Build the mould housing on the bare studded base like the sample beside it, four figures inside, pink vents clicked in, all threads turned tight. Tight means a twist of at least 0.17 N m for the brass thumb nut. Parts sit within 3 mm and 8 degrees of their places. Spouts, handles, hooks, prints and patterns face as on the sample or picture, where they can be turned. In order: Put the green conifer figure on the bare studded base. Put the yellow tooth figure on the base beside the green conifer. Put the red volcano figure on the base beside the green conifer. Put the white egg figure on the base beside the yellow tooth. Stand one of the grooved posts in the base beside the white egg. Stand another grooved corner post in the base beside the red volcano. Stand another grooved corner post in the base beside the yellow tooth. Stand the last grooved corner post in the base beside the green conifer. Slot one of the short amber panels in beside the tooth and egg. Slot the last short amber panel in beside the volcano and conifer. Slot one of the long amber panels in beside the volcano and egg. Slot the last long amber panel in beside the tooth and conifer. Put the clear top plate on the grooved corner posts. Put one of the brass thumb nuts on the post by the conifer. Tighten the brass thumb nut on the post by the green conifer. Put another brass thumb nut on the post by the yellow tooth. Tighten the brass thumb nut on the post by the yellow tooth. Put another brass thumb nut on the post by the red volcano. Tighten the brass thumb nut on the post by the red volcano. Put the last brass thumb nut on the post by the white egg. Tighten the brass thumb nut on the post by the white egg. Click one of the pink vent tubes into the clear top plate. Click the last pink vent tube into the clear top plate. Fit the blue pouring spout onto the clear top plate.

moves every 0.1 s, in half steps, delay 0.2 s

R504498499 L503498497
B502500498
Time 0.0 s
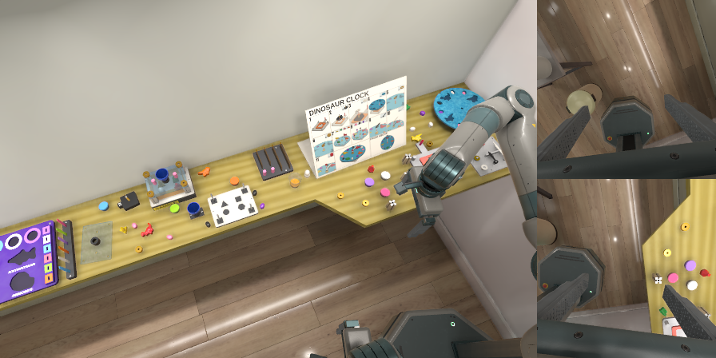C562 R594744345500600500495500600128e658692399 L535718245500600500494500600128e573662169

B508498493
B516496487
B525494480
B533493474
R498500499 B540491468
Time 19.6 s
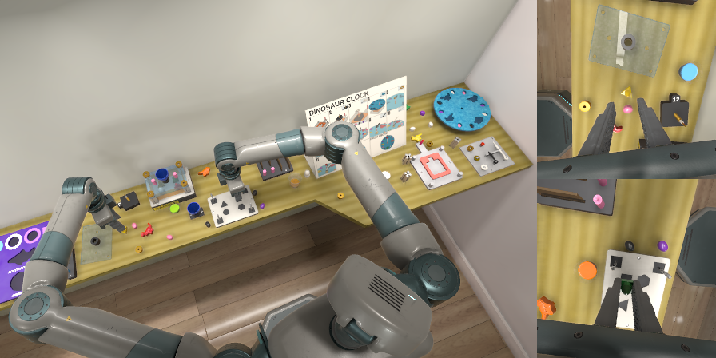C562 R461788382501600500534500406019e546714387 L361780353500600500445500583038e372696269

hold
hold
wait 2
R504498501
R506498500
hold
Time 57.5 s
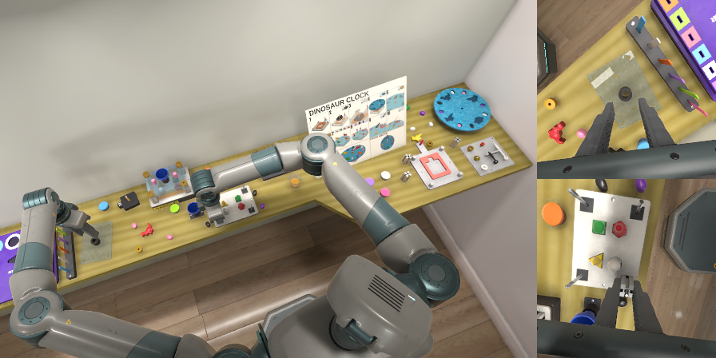C562 R446789360500600500533500406019e529714379 L336781344500600500402500518042e371698267

hold
R502498499500500500515
R502496499
hold
R501492498
R503474497
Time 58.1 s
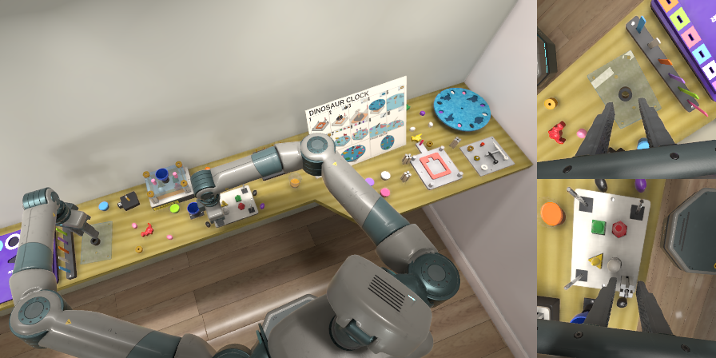C562 R446789360500600500533500406034e529714379 L336781344500600500402500518042e371698267

R506450498
R525424505
R550410512
R586424520500498500500
R619452526
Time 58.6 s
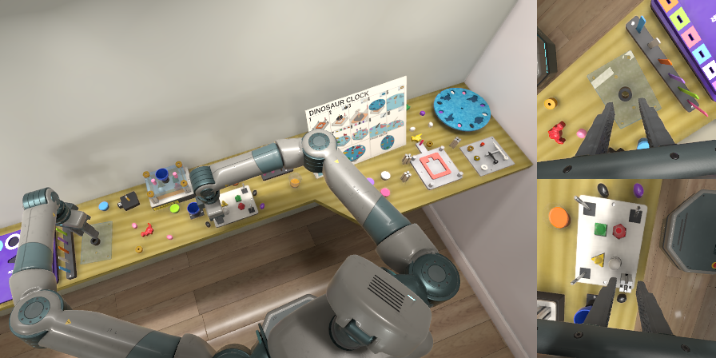C562 R448780361500600500533500406034e531708380 L336781344500600500402500518042e371698267

R642476532
R650490533
R655496534499498498500
R655498534
R655500534499498498500
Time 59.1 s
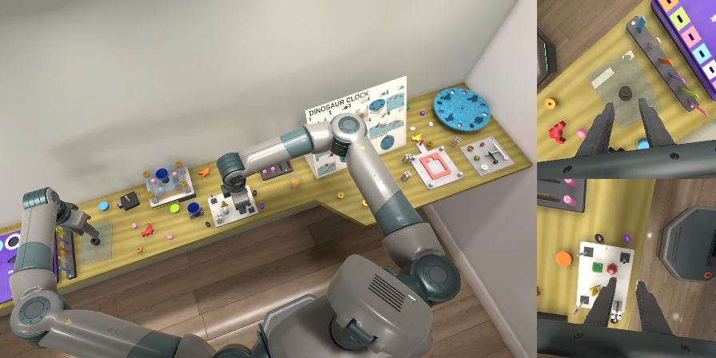C562 R472774367499600501535501406034e555705391 L336781344500600500402500518042e371698267

R657500533
R657500533498498499500
R657500533
R655500534498498499500e658500497
R655500534499498498500e655496488
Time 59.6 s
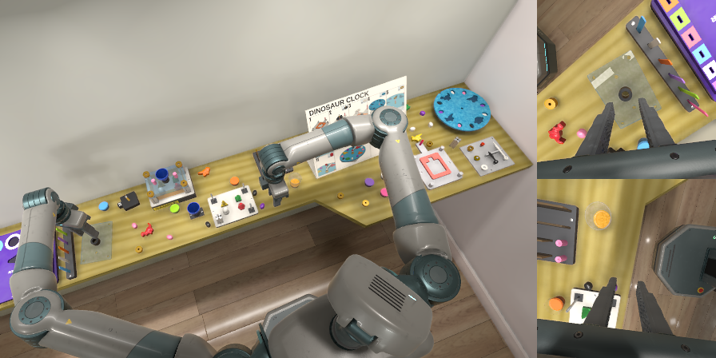C562 R502774373499600500536501407034e584705395 L336781344500600500402500518042e371698267

R655498534499498498500e659492478
R655498534
R655498534500498500500
R655498534
R655498534500498500500
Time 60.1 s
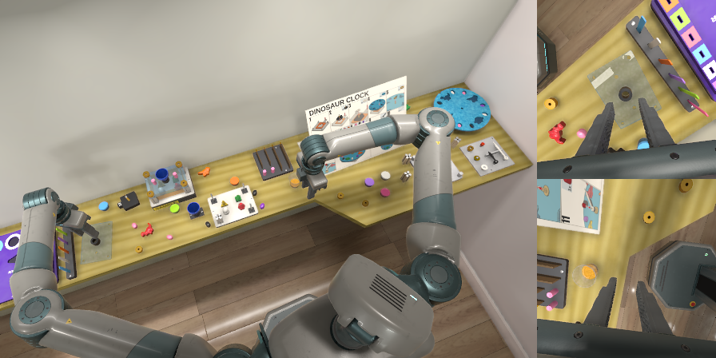C562 R531774380500600500537500407034e616704391 L336781344500600500402500518042e371698267

R653498535499498498500
R652500533499498498500
R652500533499498498500e634500419
R655500534e627498411
R655498534499498498500e619498403
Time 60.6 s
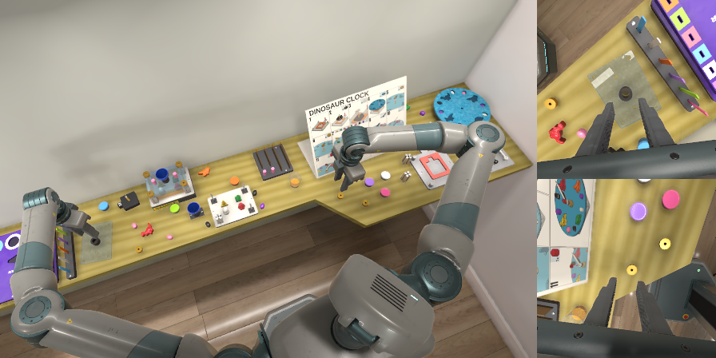C562 R560774387499600500538500408034e645705377 L336781344500600500402500518042e371698267

R655498534e610500403
R653498535500498500500e600500402
R653498535502498499500e590500403
R653498535502498499500e579500404
R652500533
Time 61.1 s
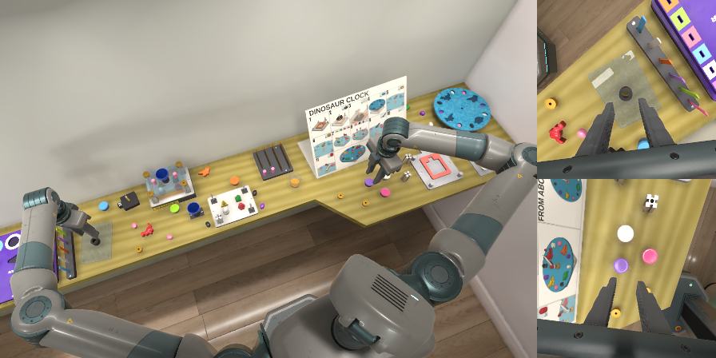C562 R586774393499600499539500408034e663705362 L336781344500600500402500518042e371698267

R645502531499498498500
R621512526
R589520519
R554518511
hold
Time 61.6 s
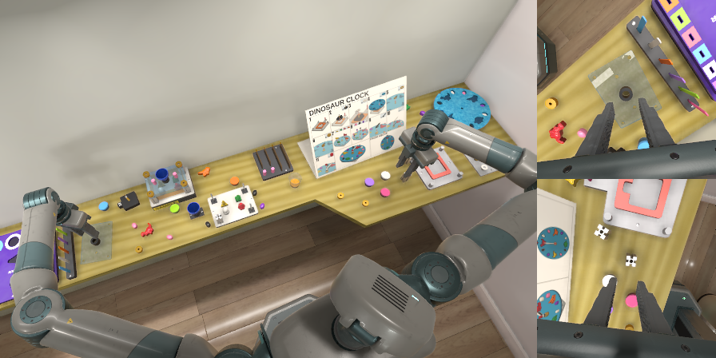C562 R613775399500600499540500409034e677705344 L337781344500600500402500518042e371698267

R511504501502500499500
R504500499
hold
hold
hold
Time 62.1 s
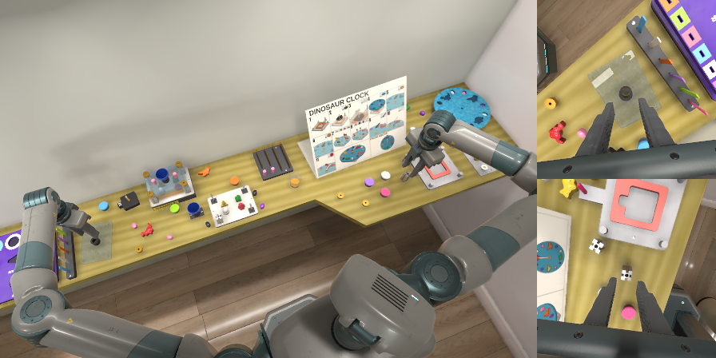C562 R618777400500600500541500409034e679706340 L337781344500600500402500518042e372698267

hold
R499498498
R497498497
hold
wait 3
R507516502
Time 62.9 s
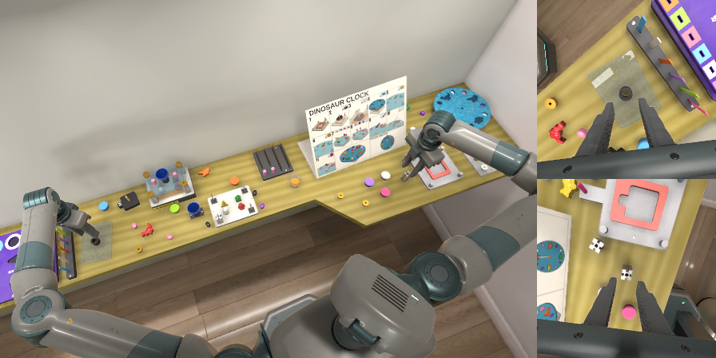C562 R618777400500600500541500409034e679706340 L337781344500600500402500518042e372698267

R514536506
R516558505
R512566505
R506562500
R502548499
R501530498
